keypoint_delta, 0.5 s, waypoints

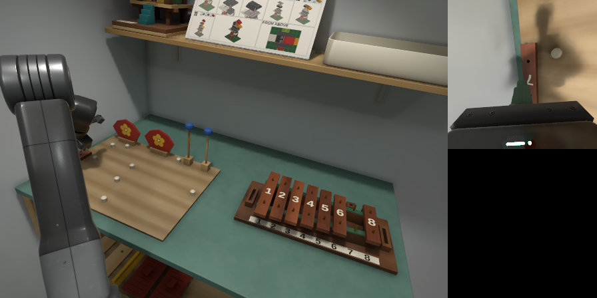R -505 553 817, -46 86 20, 79 51 -35, 0. Base. Camera 606, 5 51 86, 100 -9 0

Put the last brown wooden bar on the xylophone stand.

R487495506520515491530513487 B500500500
